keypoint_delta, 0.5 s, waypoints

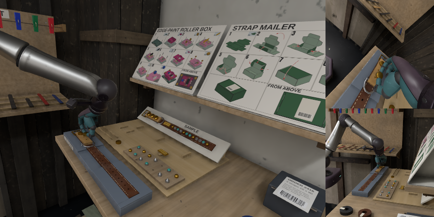R -273 347 675, 0 100 0, -73 -1 68, 8, tips 17 30 106, 18 63 108, 7 45 63, -10 43 56, -22 42 51. Base. Camera 402, 2 30 95, 100 -8 0

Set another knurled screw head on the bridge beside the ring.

R501516498494501505506501494t501508496i502490495m500500500r500500500l500500500
